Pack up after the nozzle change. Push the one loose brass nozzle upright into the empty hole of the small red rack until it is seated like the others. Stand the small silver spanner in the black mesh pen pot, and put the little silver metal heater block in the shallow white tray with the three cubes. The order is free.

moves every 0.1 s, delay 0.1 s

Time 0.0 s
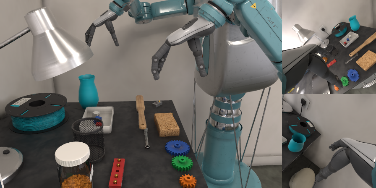C522 R462548507500600500400500496096t515488623i521606624m504606625e504523576 L525546396500600500600500504096t515512623i521394624m504394625e600547390

hold
Lm500502500
Li498500500m500519499
Li496500500m500544485
Li495500500m501556462
Lm502542456
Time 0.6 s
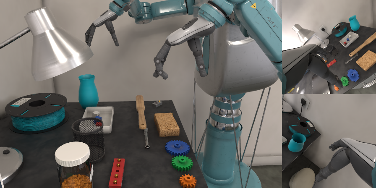C522 R462548507500600500400500496096t515488623i521606624m504606625e504523576 L525546396500600500600500504081t515512623i518394624m504438610e600547390

Li498500500m502519468
hold
Lm501502493
Lm500500495
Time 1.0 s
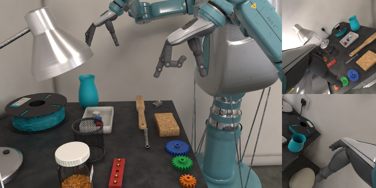C522 R462548507500600500400500496096t515488623i521606624m504606625e504523576 L525546396500600500600500504072t515512623i516395624m506457578e600547390

R500497500 L500497500
R501490500e505502495 L501491500e499494500
R501482500e509499491 L501483500e499486501
R501475500500500501500e511493490 L501476500500500501500e499479500
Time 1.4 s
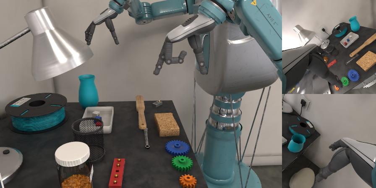C522 R462544507500600500400500496096t515488623i521606624m504606625e506522574 L526542396500600500600500504072t515512623i516395624m506456574e599544390

R501472500e510488489 L501472500e497476497
R500475500e509487491 L500475500e498477497
R500480500e509486493 L500479500e500479499
R500480500e509485494 L500480500e501479500
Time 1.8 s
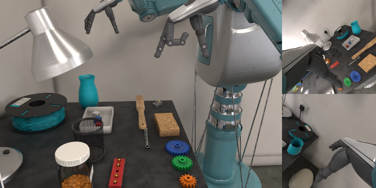C522 R462533507500600500400500495096t515488623i521606624m504606625e510517570 L526531396499600500600501504072t515512623i516395624m506456574e599535389

R499479500e509485493 L500480500e501478500
R499481500e509486493 L499480500e500478499
R499482500e509487492 L499481500e499479499
R500485500e510490491 L499484500500500499500e500482501
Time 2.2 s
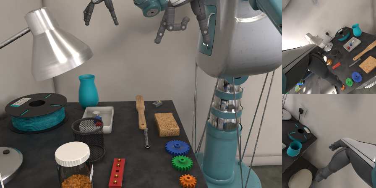C522 R462524507499600500400499496096t515488623i521606624m504606625e514511567 L526522396499600500600501504072t515512623i516395624m506456574e599526389

R500492500500500499500e510496491 L500491500e501489503
R499499500e506502494 L500498500
hold
L499500500
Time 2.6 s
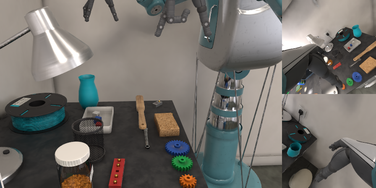C522 R462523507501600500400501495096t515488623i521606624m504606625e516511565 L525521396500600500600500504072t515512623i516395624m506456574e599523390

hold
hold
L493510509500497500500t500497501i499503501e507494498
L485522519500494500500t500491501i499508501e509494498
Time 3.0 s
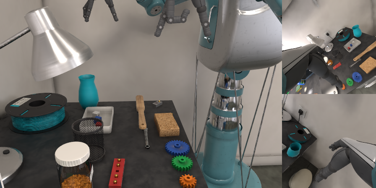C522 R462523507500600500400500495096t515488623i521606624m504606625e516510565 L524522398500600500600500506071t515512623i516395624m506456574e600522389

L480531528500493500500t500489501i500511501
L477536532500492501500t500489500i500512500
L475538534500491501500t500489500i500512500
L475538534500490501500t500491500i500502500
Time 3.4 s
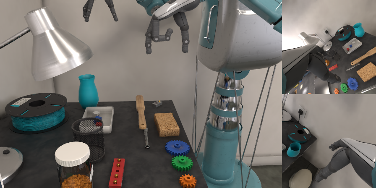C522 R462523507500600500400500496096t515488623i521606624m504606625e516510565 L515536410500600500598500517050t515498624i515410625m506456574e599521388

L476538534500490501500t500490500i500510500m500500499
L477538534500490501500t500498500i500503500m500501500e469516509
L480538535500490501500t500497500i500504500m500501500
L483537538501490501500t500484499i501514499m500500498
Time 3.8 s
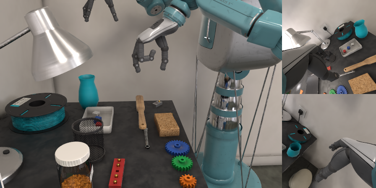C522 R462523507500600500400500496096t515488623i521606624m504606625e516510565 L506553424500600499595500532040t515491624i515416625m506457574e587526392

L489535539501489500500t500499500i500501500m500499500
L494533540500489500500t500502500
L499531540500489501500m500500501
L504530540500489501500
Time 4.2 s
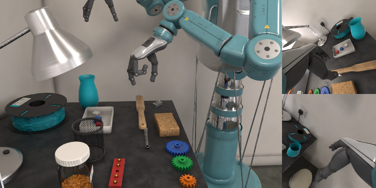C522 R462523507500600500400500496096t515488623i521606624m504606625e516510565 L503567441500600500588500547037t515489624i515418625m506456574e578541407

L510527539500489500500e499528541
L515525539500489500500
L518523538500489500500
L519522537500489500500
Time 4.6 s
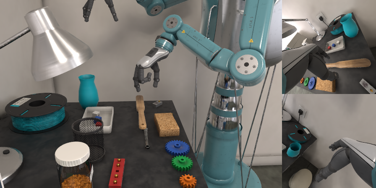C522 R462523507500600500400500496096t515488623i521606624m504606625e516510565 L509578457500600500580500560038t515490624i515417625m506456574e579552423

L519521536500490500500
L518520534500491500500
L515516528500492500500
L511512521500494500500e511508527
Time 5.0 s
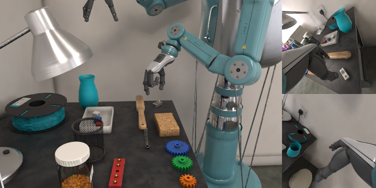C522 R462523507500600500400500496096t515488623i521606624m504606625e516510565 L516586471500600500571500571038t515490624i515417625m506456574e582557437

L505506511e509505518
hold
hold
hold
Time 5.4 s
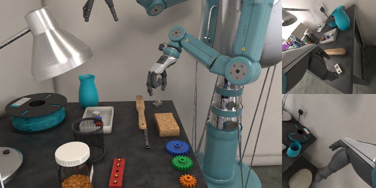C522 R462523507500600500400500496096t515488623i521606624m504606625e516510565 L517587474500600500569500572038t515490624i515417625m506456574e584558441

hold
hold
L500500500
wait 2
L501514500500499500500
L502528499500498500500
L502531499
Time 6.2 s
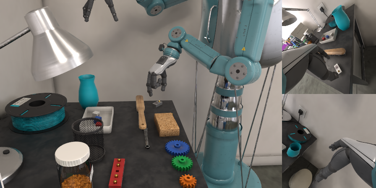C522 R462523507500600500400500496096t515488623i521606624m504606625e516510565 L518591474500600500568500573038t515490624i515417625m506456574e586558442

L501524500
L500514500
hold
hold
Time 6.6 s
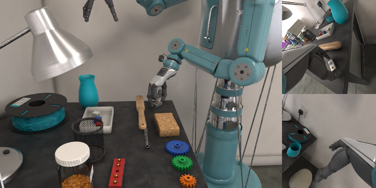C522 R462523507500600500400500496096t515488623i521606624m504606625e516510565 L518600474500600500568500574038t515490624i515417625m506456574e588558442

hold
L500499500
L500498500t500496500i500503500
Lt500494500i500505500
L500499500i500505500
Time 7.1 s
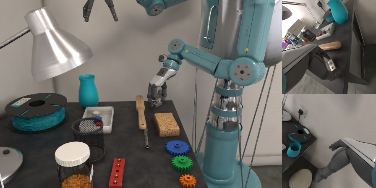C522 R462523507500600500400500496096t515488623i521606624m504606625e516510565 L518599474500600500568500574034t515487624i515419625m506456574e588558442

Lt500496500i500505500
Lt500497500i500505500
Lt500497500i500505500
Lt500496500i500505500
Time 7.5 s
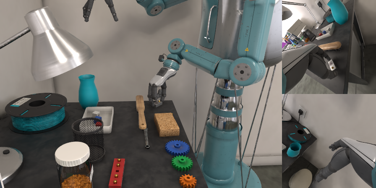C522 R462523507500600500400500496096t515488623i521606624m504606625e516510565 L518599474500600500568500574027t515483624i515425625m506456574e588558442

Lt500496500i500505500
Lt500496500i500505500
Lt500499500i500502500
Lt500494499i501506499m500500499
Lt500489498i501511498m500500497
Lt501487497i502512497
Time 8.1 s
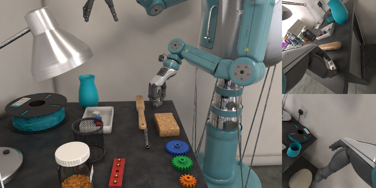C522 R462523507500600500400500496096t515488623i521606624m504606625e516510565 L518599474500600500568500574022t515480624i515429625m506456572e588558442

Lt501486497i501514497m500500497
Lm500500497
Lm500500497
Lm500500497
hold
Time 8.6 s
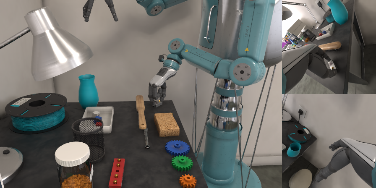C522 R462523507500600500400500496096t515488623i521606624m504606625e516510565 L518599474500600500568500574021t515479624i515430625m506456568e588558442

L500492500m500500497
L500477500
L498462499500499500500m500500497e488499501
L495454498500498500500
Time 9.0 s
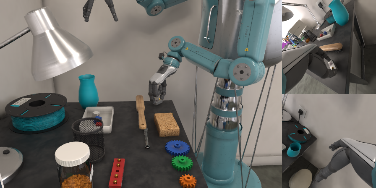C522 R462523507500600500400500496096t515488623i521606624m504606625e516510565 L518593474499600500568500574021t515479624i515430625m506456565e586558442

R500500500 L487457492500494500500e483500518
L475469484500488499500m500499499e485501533
L467482478499484499500e480499534
L464493476499482500500
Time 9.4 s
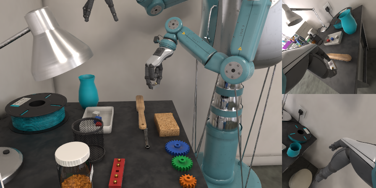C522 R462522507500600500400500496096t515488623i521606624m504606625e516510565 L510577469500600501558500581021t515479624i515430625m506456563e579558452

L463499475499482500500
L462500475500482500500
L462500475500482501500
L463500475500482501500
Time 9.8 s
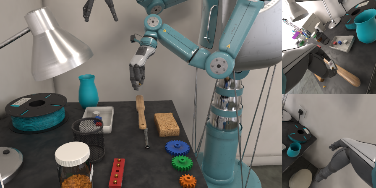C522 R462523507500600500400500496096t515488623i521606624m504606625e516510565 L495576459501600500535499594022t515479624i515430625m506455563e565554457

L463500475499482501500e462482498
L463500476499482500500e459478493
L464503476500483500500e462477495
L467509478500485501500e466476498
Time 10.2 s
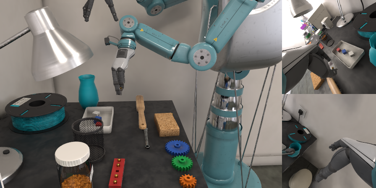C522 R462523507500600500400500496096t515488623i521606624m504606625e516510565 L479577448501600500509500600022t515479624i515430625m506455563e548545456

L476515484500489501500e476481496
L489520492500494501500e489491495
L497518497
L500509500
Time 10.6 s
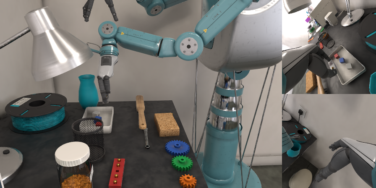C522 R462523507500600500400500496096t515488623i521606624m504606625e516510565 L471583443500600500495500600022t515479624i515430625m506455563e542540455

hold
hold
hold
hold
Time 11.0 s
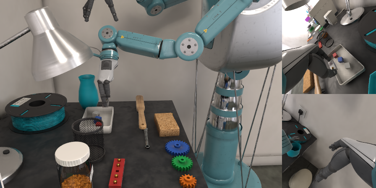C522 R462523507500600500400500496096t515488623i521606624m504606625e516510565 L471584443500600500496500600022t515479624i515430625m506455563e542541455

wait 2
L501511499
L501521499
L501525499
L500522500
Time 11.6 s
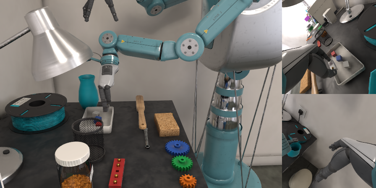C522 R462523507500600500400500496096t515488623i521606624m504606625e516510565 L471591443500600500496500600022t515479624i515430625m506455563e542541455

L500519500
L499515500
L499509500
L500503501
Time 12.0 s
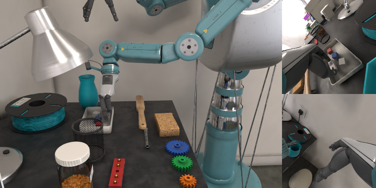C522 R462523507500600500400500496096t515488623i521606624m504606625e516510565 L471598443500600500496500600022t515479624i515430625m506455563e542541456

hold
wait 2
Lt500493499i501507499
Lt499500500i500501500
Lt500501500i500499500
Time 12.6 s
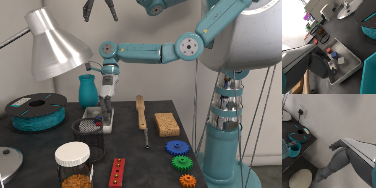C522 R462523507500600500400500496096t515488623i521606624m504606625e516510565 L471598443500600500496500600022t515479624i515429626m506455563e542541456

Lt500502500i500498500
Lt500502500i500498500
Lt500503500i500498500
Lt500505500i500494500m500501504
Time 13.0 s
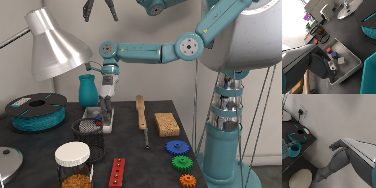C522 R462523507500600500400500496096t515488623i521606624m504606625e516510565 L471598443500600500496500600026t515482624i515427626m506455563e542541456

Lt500503500m500500506
Lm500500506
Lm500500506
Lm500501505
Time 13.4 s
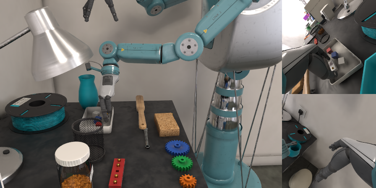C522 R462523507500600500400500496096t515488623i521606624m504606625e516510565 L471598443500600500496500600032t515485624i515421626m506456569e542541456

hold
L500494500m500500502
L500484500
L500475500
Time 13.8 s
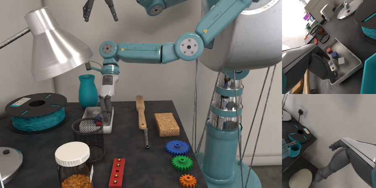C522 R462523507500600500400500496096t515488623i521606624m504606625e516510565 L471596443500600500496500600032t515485624i515421626m506457573e542541456

L500471500
L500473499
L500478499
L500486500
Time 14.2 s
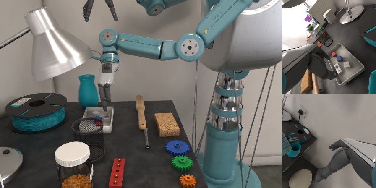C522 R462523507500600500400500496096t515488623i521606624m504606625e516510565 L471585443500600500496500600032t515485624i515421626m506456574e542541455

L500494500
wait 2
L500500500
Lt500503501i500496501
Lt500511501i500487501
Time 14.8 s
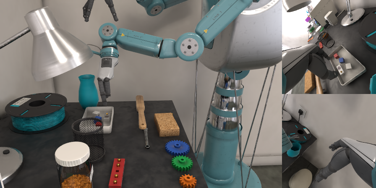C522 R462523507500600500400500496096t515488623i521606624m504606625e516510565 L471582443500600500496500600032t515486624i515421626m506456574e542541455

Lt500520500i500479499
Lt501522498i501479497
Lt501517497i501486497
hold
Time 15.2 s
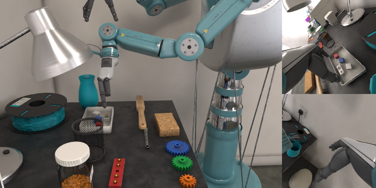C522 R462523507500600500400500496096t515488623i521606624m504606625e516510565 L471582443500600500496500600064t515506624i515399625m506456574e542541455

Lt500504499
Li500499500
hold
hold
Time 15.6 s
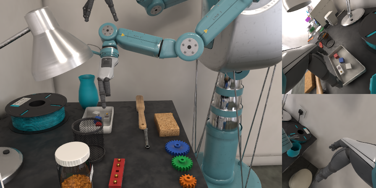C522 R462523507500600500400500496096t515488623i521606624m504606625e516510565 L471582443500600500496500600072t515512623i515394624m506456574e542541455

Lt500497501
L503500496500504500500t500488502i500506502
L507500492500508500500t500484501i500511502
L511501488500513500500t500485497i500512501
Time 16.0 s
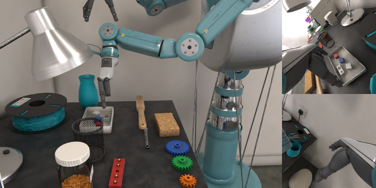C522 R462523507500600500400500496096t515488623i521606624m504606625e516510565 L472582442500600500499500600064t515506624i515397625m506456574e544543453

L513501485500517500500t500489492i500511498
L515501483500519500500t500489485i500510492e526515471
L515501483500519500500t501490485i500512484
L515501483500519500500t501489489i501511484
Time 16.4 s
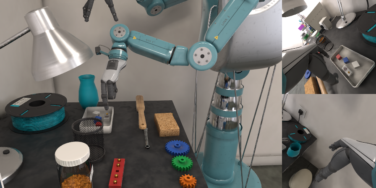C522 R462523507500600500400500496096t515488623i521606624m504606625e516510565 L477582435500600500524500597038t515488614i515414621m506456574e555549442

L515501483500519500500t501488495i501510490
L515501483500519500500t501490498i501510496
L515501483500519500500t501489500i501511500
L515501483500519499500t501493500i501511500
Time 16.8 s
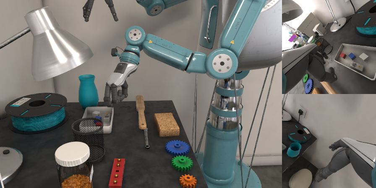C522 R462523507500600500400500496096t515488623i521606624m504606625e516510565 L484583428499600500550500587018t517475606i517428608m506456574e567551430

L515501483500519499500i501505500
L515500482500519500500t500498500i500504500
L516500483500519500500t499505499i500502499
L516501483500518500500t499504500i500502500e528487469
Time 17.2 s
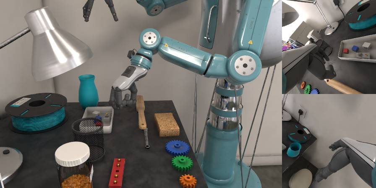C522 R462523507500600500400500496096t515488623i521606624m504606625e516510565 L490583421500600499572500570008t517469607i518436608m506456574e579549418

L515501483501518500500t501500500
L515501483501519500500t501498499i501503499
L515501483500519500500t500499500i500501500
L515501483500519500500t500499500
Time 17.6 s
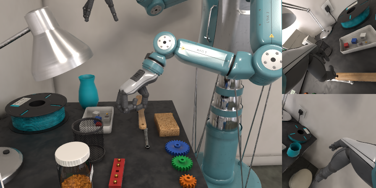C522 R462523507500600500400500495096t515488623i521606624m504606625e516510565 L497583414500600500588500547008t518471606i518438607m506456574e590542406

L515501482500519500500t500498501i500499501
L515502482500519500500i500499500
L515503483501519500500
L515507484501518500500
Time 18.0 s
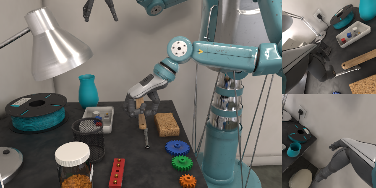C522 R462523507500600500400500496096t515488623i521606624m504606625e516510565 L503584407500600499598500521007t518469607i518438608m506456574e599531395

L513511485500516500500
L508518490500510500500
L503521496500504500500
L500515500
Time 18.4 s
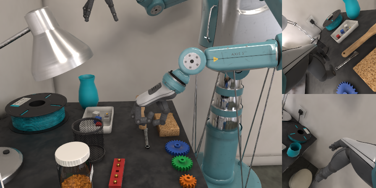C522 R462523507500600500400500496096t515488623i521606624m504606625e516510565 L507590402500600500600500502007t518469607i518437608m506456574e601525392

hold
hold
L501500500
hold
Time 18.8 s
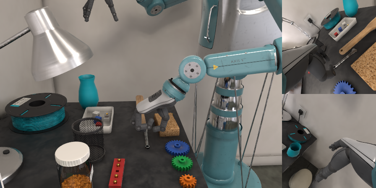C522 R462523507500600500400500496096t515488623i521606624m504606625e516510565 L507592402500600500600500502007t518469607i518437608m506456574e601526392

hold
hold
L497510500
L494520499
L495523499
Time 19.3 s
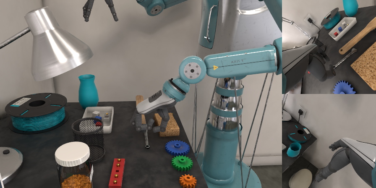C522 R462523507500600500400500496096t515488623i521606624m504606625e516510565 L507595402500600500600500502007t518469607i518437608m506456574e600529394

L497520500
L499517500
L500514500
L500509500
